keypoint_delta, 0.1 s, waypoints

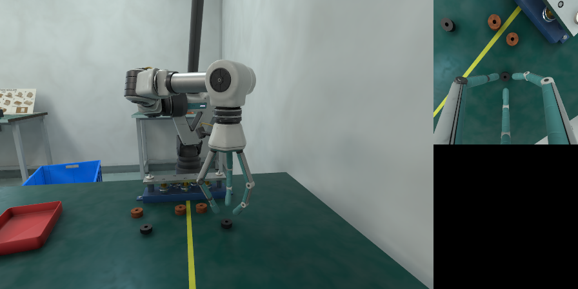R 24 276 509, 0 100 1, 94 0 35, 36, tips 0 -25 200, 21 12 200, -21 13 200. Base. Camera 329, 0 24 97, 100 0 0

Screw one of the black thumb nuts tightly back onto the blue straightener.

R501504499497500492501501505t500500500i501500500m500500500 B500499500
